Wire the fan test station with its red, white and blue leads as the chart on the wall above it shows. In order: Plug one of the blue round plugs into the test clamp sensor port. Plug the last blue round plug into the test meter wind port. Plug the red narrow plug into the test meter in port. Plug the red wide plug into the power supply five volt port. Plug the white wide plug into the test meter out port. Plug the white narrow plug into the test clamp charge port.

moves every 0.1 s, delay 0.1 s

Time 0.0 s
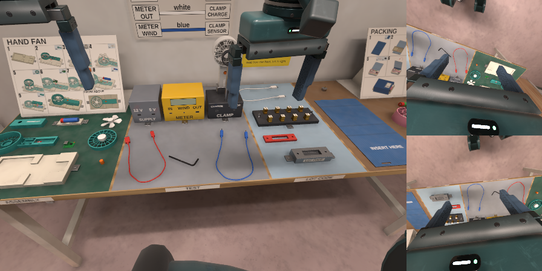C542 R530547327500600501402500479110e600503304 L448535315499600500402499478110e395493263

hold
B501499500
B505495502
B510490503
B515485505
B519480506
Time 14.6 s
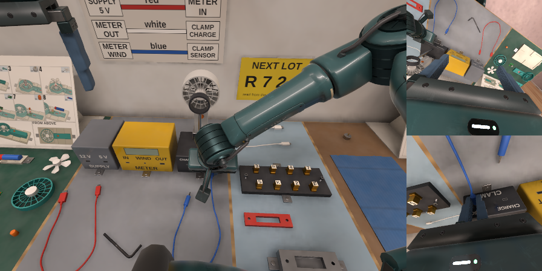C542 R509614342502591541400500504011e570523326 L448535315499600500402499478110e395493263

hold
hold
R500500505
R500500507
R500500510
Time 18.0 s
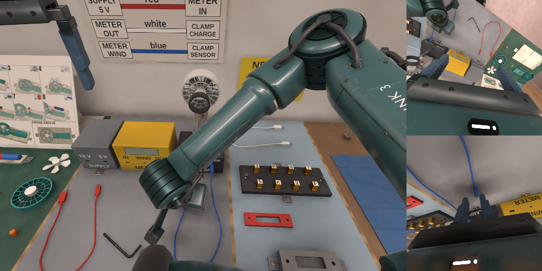C542 R494615322509591541402500520026e546525326 L448535315499600500402499478110e395493263

hold
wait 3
R498505503500503500500
R497511505500506500500
R497516504500505500500
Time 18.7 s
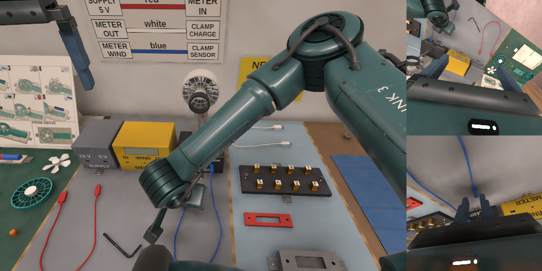C542 R493617323510591541403500525026e544527326 L448535315499600500402499478110e395493263

R498517503500503500500
R499513501
R500508501
hold
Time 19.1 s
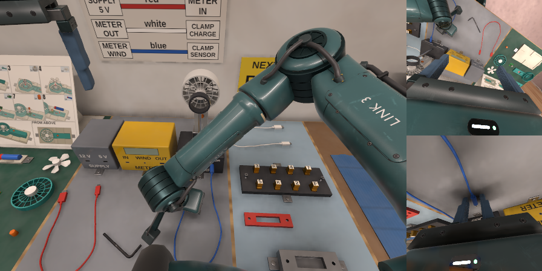C542 R492622324512591541404500527025e542531327 L448535315499600500402499478110e395493263

hold
R500503500500500500500
hold
R500503500500500500475
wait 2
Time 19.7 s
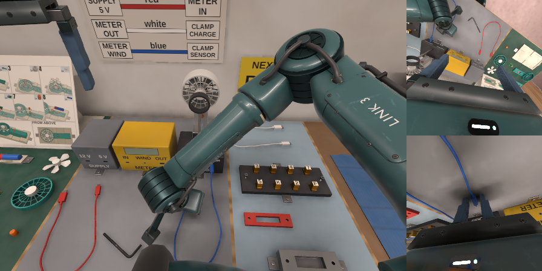C542 R492622324512590541404500527023e542531327 L448535315499600500402499478110e395493263

hold
hold
hold
R500502501
R500498501
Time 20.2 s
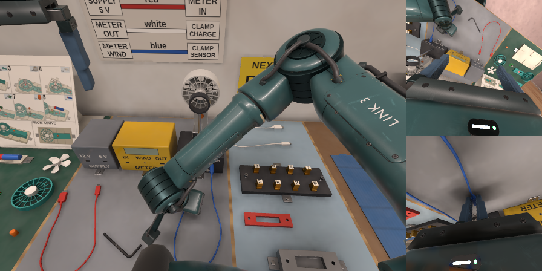C542 R492622324512590541404500527011e542531327 L448535315499600500402499478110e395493263

R499491501
R494480502500499500500
R486475503500497500500
R471481506500494500500
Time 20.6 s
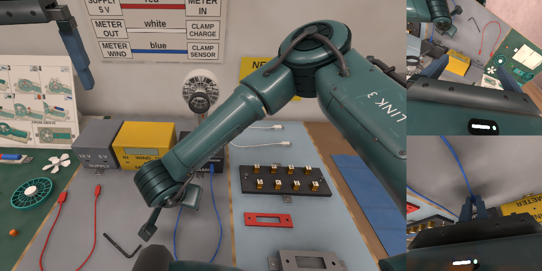C542 R489615324511591541403500525011e542527326 L448535315499600500402499478110e395493263

R458492509500492500500
R451497511500491500500
R451497511500490500500
R456498511500490501500
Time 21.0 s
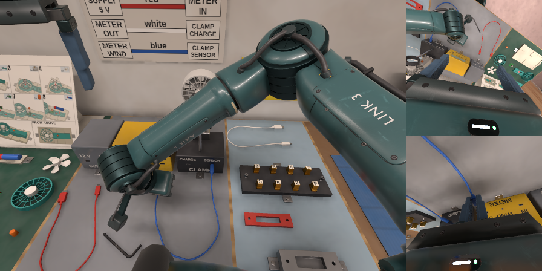C542 R470612329506591542401501512010e530529323 L448535315499600500402499478110e396493263

R462500513500492501500
R478503516500495501500
R493505518
R500504516
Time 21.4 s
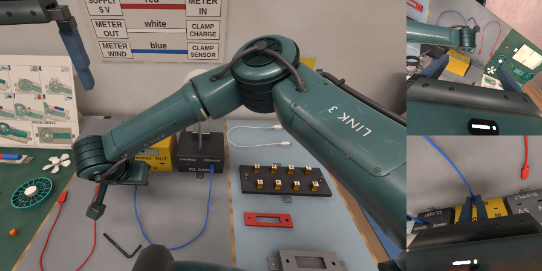C542 R459613335502591542400500504010e525532321 L448535315499600500402499478110e396493263

R501502511
R501500506
hold
hold
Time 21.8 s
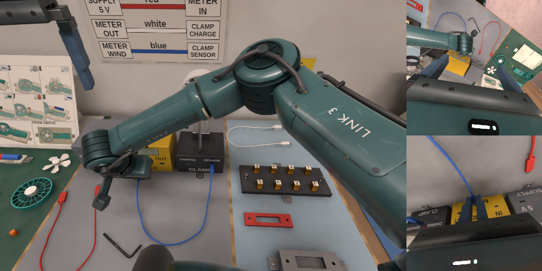C542 R459614339502591542400500504010e526533321 L448535315499600500402499478110e395493263

R500500500
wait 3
R500500505
R500499510
R501499511
R501500509
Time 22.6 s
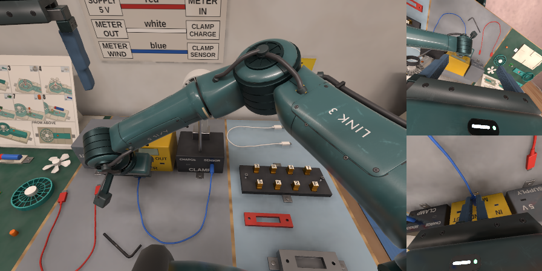C542 R459613341502591542400500504010e526533322 L448535315499600500402499478110e395493263

R500500508
R500500508
R500500506501500500500
hold
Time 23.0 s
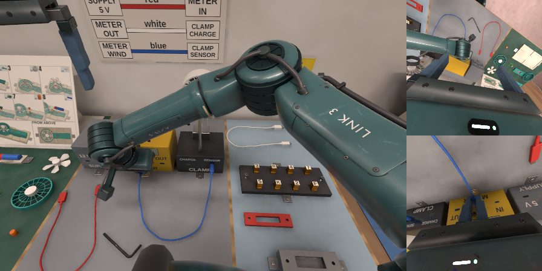C542 R460614344502591542400500505010e527534322 L448535315499600500402499478110e395493263

hold
hold
R500500505
R500500507
R500500510
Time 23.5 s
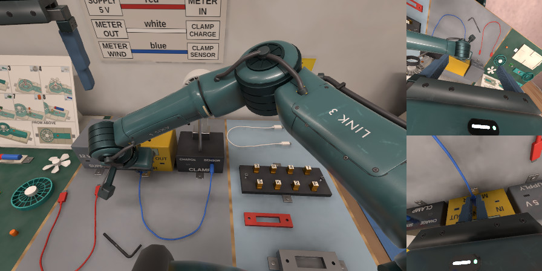C542 R460614345502591542400500505011e527534322 L448535315499600500402499478110e395493263

R500500512
hold
R500500510
hold
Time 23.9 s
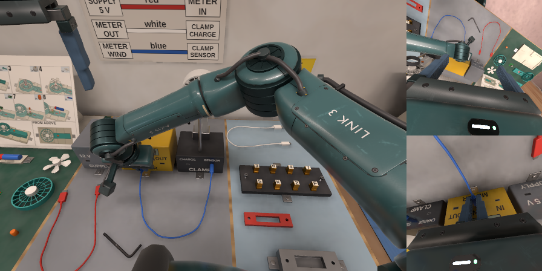C542 R460614346502591541400500505010e527534322 L448535315499600500402499478110e395493263

hold
R500500502
R500499499
R500499498
hold
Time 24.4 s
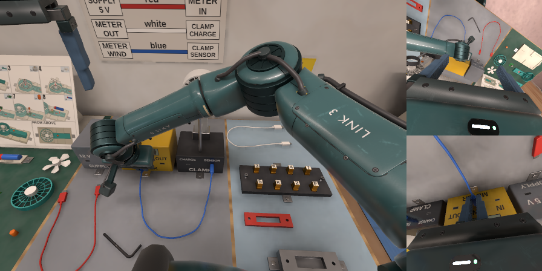C542 R460614346502591542400500505011e527534322 L448535315499600500402499478110e396493262

hold
R500499498500500500513 L494500501501500500460
L485501503502500500460
R499493496 L471503506504499501460
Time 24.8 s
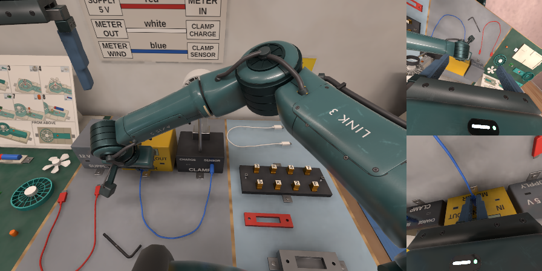C542 R460614346502590543400500504015e527534322 L446535315499600501402499478100e394494261

R501486494500501500540 L459506509506499501460
R509477490500504500540 L454514511507499501460e476517480
R520473485499508499540 L457524511508499502460e477519480
R536477484499514499532 L471538510509499502460e480522485
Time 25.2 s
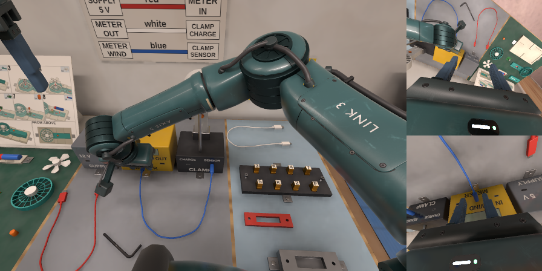C542 R463606342503590543400500508046e531527322 L429540319498599510403500477064e384502254

R549485485500520500500e528478505 L486549509509499502467e484522491
R555489485500522500500 L497554508508499503500
R557490484500523499500 L502554506507499502500
R557490484500523499500 L502555505507499502500
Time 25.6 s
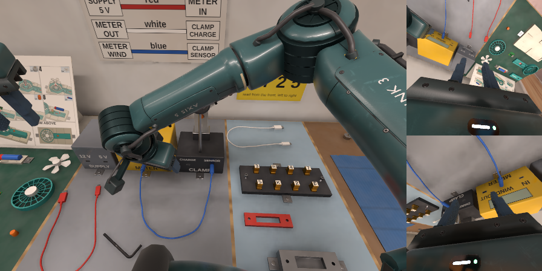C542 R480600336513591540405499532073e541520324 L423559322495598521403500476032e379509252

R556490484499523499500 L502555505508499502500e495517504
R556490484499523499500 L503554506508498502500e497516507
R556490484499523499500 L503554506507499502500e499517511
R556490483500523499500 L502555506507499501500e501518514
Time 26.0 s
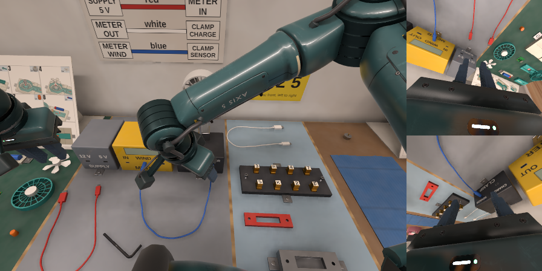C542 R507595328527591532424500565073e561514324 L424585325491594533403499474026e377519256

R556489483500523499500 L503553506507499501500e502520516
R556489483499522499500 L506549508505499501500
R556490483499522499500e549494484 L508543511503499501500
R555490483500523499500e550495480 L507531510
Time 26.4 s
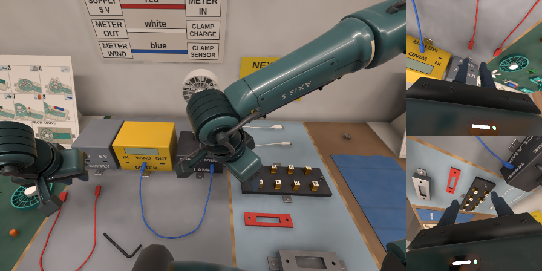C542 R528590322535591523446500584073e577512321 L426605327489591540404500473026e378525262

R554489483500523499500e552499475 L505519507
R552490483499521499500e552504471 L503508504
R546491485499519499500e548506470 L501502501
R534493489500514499500
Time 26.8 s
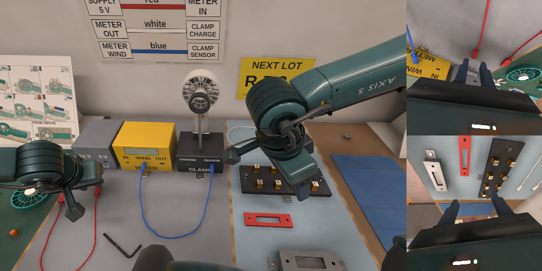C542 R554586313541591509479500598073e604512306 L428615330489591541404500473026e381530269

R521496493500509499500
R510499497
hold
hold
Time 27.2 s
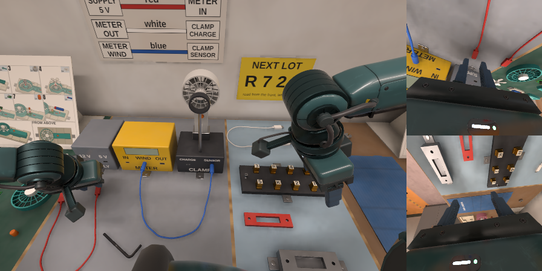C542 R561584311542591504490500599073e610514302 L428615330489591541404500473026e381530269

R500500500500501500500
hold
hold
L500506502500501500500e500509501
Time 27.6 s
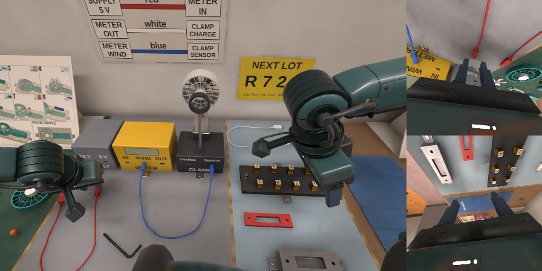C542 R561584311542591504491500600073e610514302 L428615330489591541404500473026e381530268

L499513503e498518500
L499518502500501500500
L499519501
L500515501
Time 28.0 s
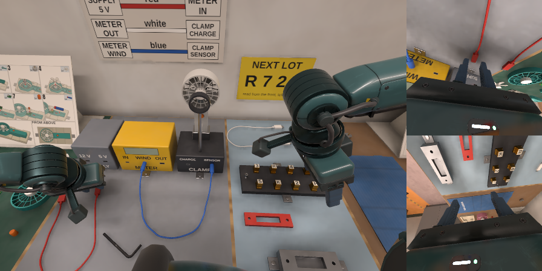C542 R561584311542591504491500600073e610514302 L428621331489591541403500474026e381536269

R500500500 L500509501
L500504500
L500503500
hold
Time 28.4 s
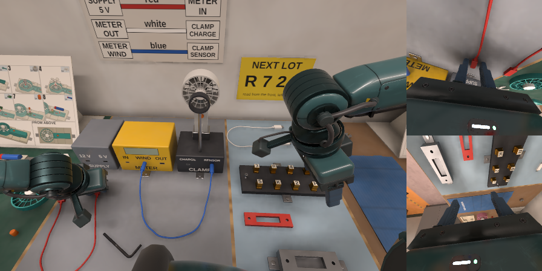C542 R561584311542591504491500600073e610514302 L428624332489590541403500474026e381537270

hold
L500503500500500500474
hold
hold
hold
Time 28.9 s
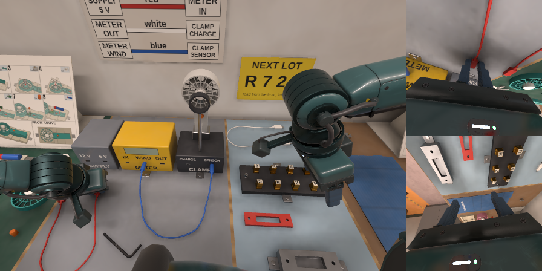C542 R561584311542591504491500600073e610514302 L428624331489590541403499474013e381537270

hold
hold
L501500500
L501494500500501499500
L506484501500504499500
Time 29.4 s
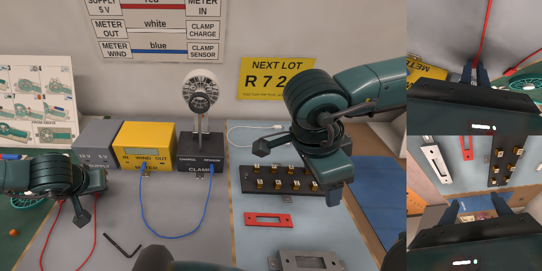C542 R561584311542591504491500600073e610514302 L428623331489591541403500475012e381536269

L515474503500509500500
L527475505501514501500
L541484507501518500500
L539495512501516500500e517494522
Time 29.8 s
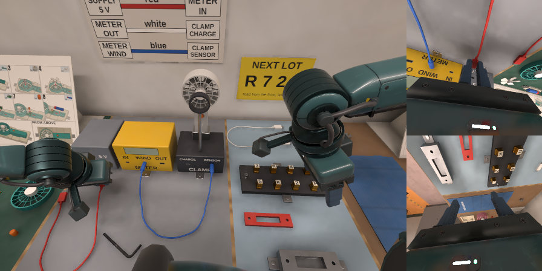C542 R561584311542591504491500600073e610514302 L437614333496590543400500490012e382532270

L523503518501510500500
L508505519500505500500
L502503515
L501501509
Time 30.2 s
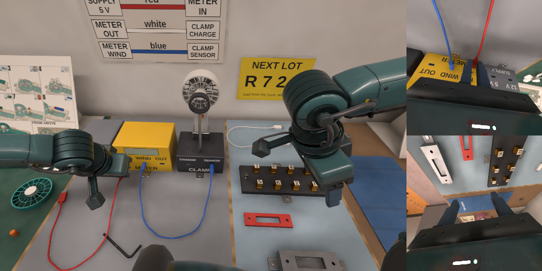C542 R561584311542591504491500600073e610514302 L446615341502590543400500504012e389532279

L501500504
hold
hold
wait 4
L499500504
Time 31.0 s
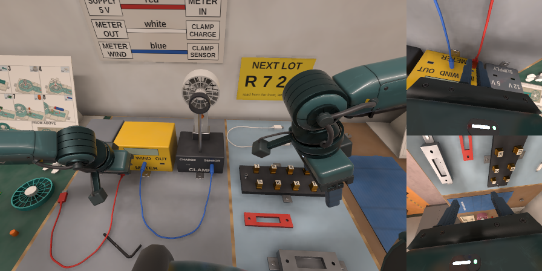C542 R561584311542591504491500600073e610514302 L446615342502590544400500504012e390532279

L499500508
L500500508
L501500507
L501500506
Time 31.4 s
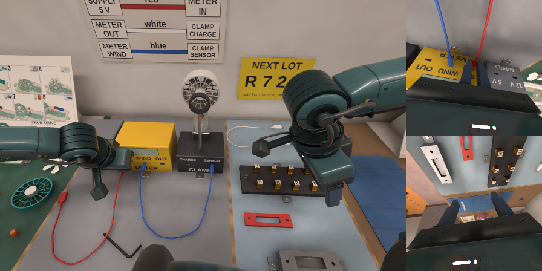C542 R561584311542591504491500600073e610514302 L446615345502590543400500504012e390532280

L500500508
L500500510
L500500512
L500500511502500500500
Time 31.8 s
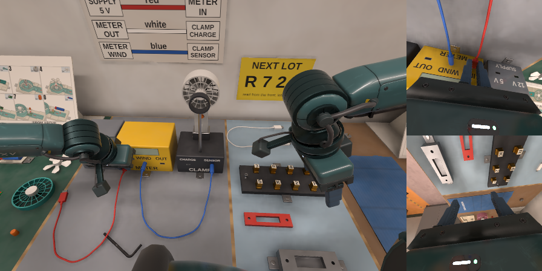C542 R561584311542591504491500600073e610514303 L446615347502591542400500504012e392532282

hold
hold
L499500503
L499500499
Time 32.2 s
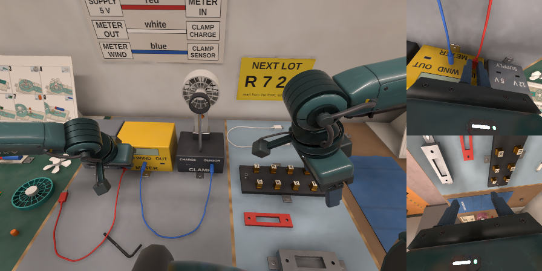C542 R561584311542591504491500600073e610514303 L446615347501591542400500504012e392532282

L499500498
hold
hold
L500500499500500500512
hold
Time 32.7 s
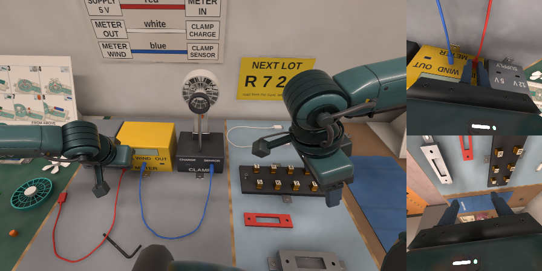C542 R561584311542591504491500600073e610514302 L446615346502590544400500505012e391532281

hold
hold
L500497499
L500492497
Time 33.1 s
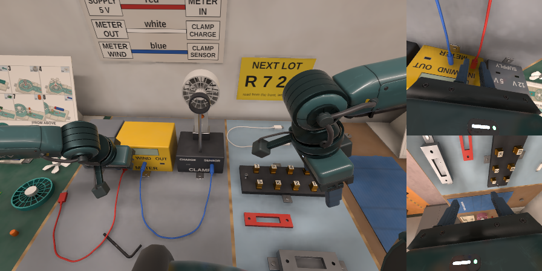C542 R561584311542591504491500600073e610514302 L446615346502590544400500505024e391532281

L497485493500499500506
L492477487499498500500
L480478483499495500500
L465489480499490500500e478493471
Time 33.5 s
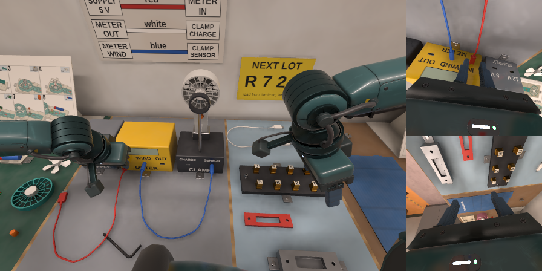C542 R561584311542591504491500600073e610514302 L443607342501590544400500502024e386528275

L455498478499487500500e476499466
L453501478499487500500e477500463
L453503479499487500500
L454504479499487500500
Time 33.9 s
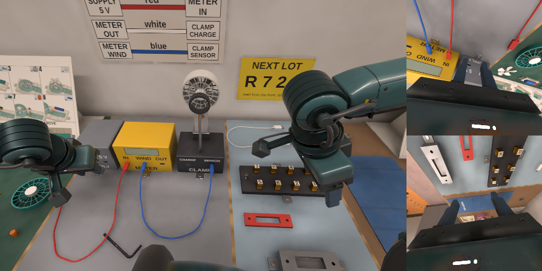C542 R561584311542591504491500600073e610514302 L424606332493590542401500484030e376528259

L460511482499490500500
L470523486500495500500e490519477
L481526491500498500500e494517487
L489519495e498510495
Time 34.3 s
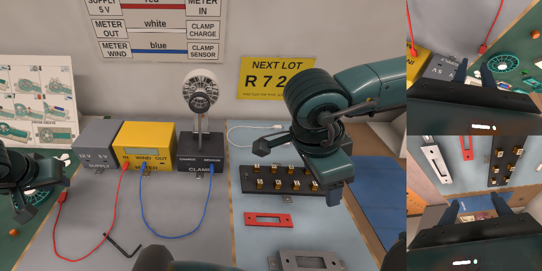C542 R561584311542591504491500600073e610514302 L410611326489591541404501472030e372533249

L495510498
hold
hold
hold
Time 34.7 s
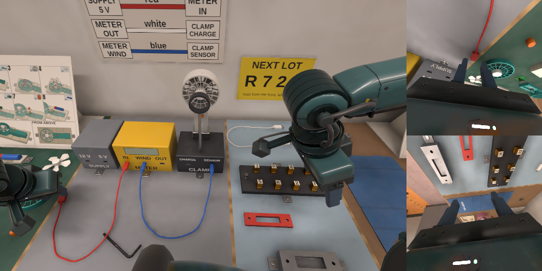C542 R561584311542591504491500600073e610514302 L407616324488591540404500472030e371536248

hold
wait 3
L499505503500501500500
L499511505500502500500
L499516504500502500500
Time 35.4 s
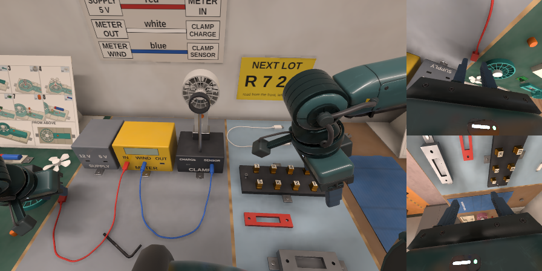C542 R561584311542591504491500600073e610514302 L407619325489591541404500473030e371536249

L499517502
L500513501
L500508501
hold
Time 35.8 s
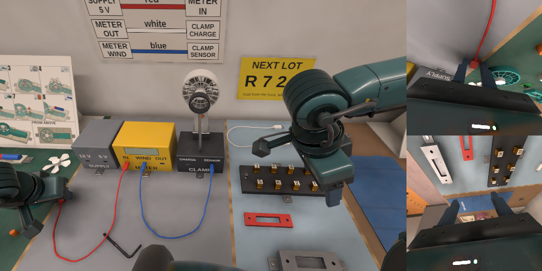C542 R561584311542591504491500600073e610514302 L406624326489591541403500474030e372538251

L500503500500500500500
hold
hold
L500503500500500500470
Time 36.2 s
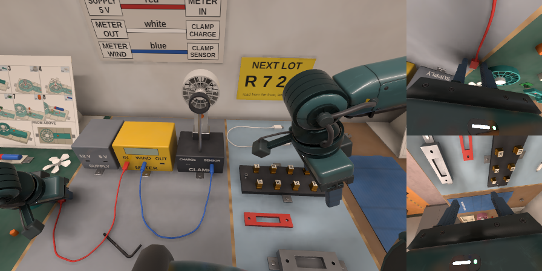C542 R561584311542591504491500600073e610514302 L406624326489590541403500474030e372538251

hold
hold
hold
hold
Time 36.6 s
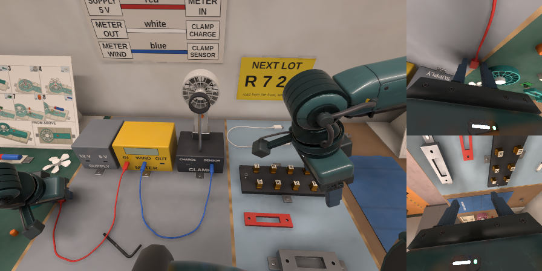C542 R561584311542591504491500600073e610514302 L406624326488590541403499474028e372538251

hold
hold
hold
hold
L501498501500501499500
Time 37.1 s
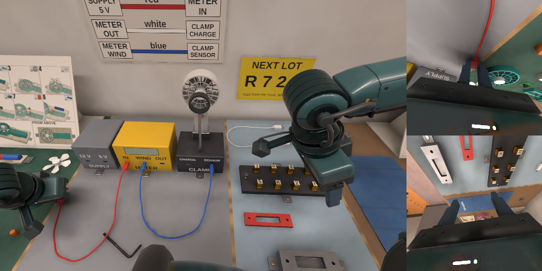C542 R561584311542591504491500600073e610514302 L406624326488590541403499474016e372538251

L502491501500502499500
L506480503500504500500
L514474505500507500500
L529480511500511500500
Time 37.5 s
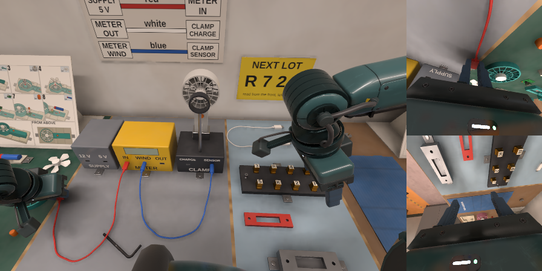C542 R561584311542591504491500600073e610514302 L408618327491591542402500479016e372536250

L541490516500514500500e511491528
L543496518499514500500e514492533
L538498519500513500500e516495532
L524502519500509500500
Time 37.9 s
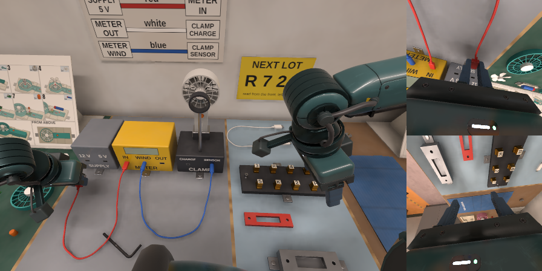C542 R561584311542591504491500600073e610514302 L425614334499591542400500498016e378533263

L509505519500504500500
L502503516
L500501511
L500500506
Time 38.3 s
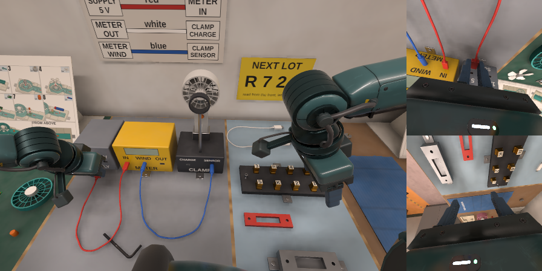C542 R561584311542591504491500600073e610514302 L429615341501591542400500504016e381533268

L500500502
hold
hold
hold
hold
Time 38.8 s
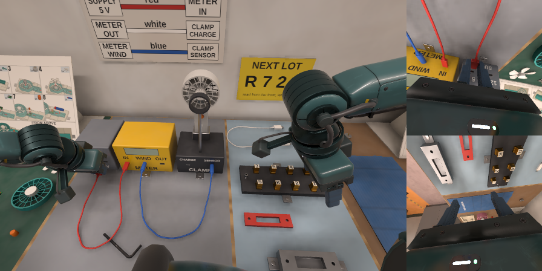C542 R561584311542591504491500600073e610514302 L429615342501591542400500504016e381533269

hold
L500500503
L501500507
L501500508
L500499507
L500499507
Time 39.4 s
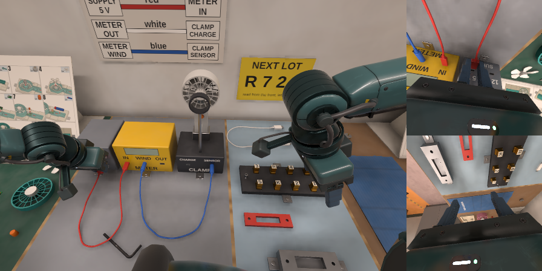C542 R561584311542591504491500600073e610514302 L429615345501591542400500504016e383533271

L501500509
L501500510
L500500511
L500500511
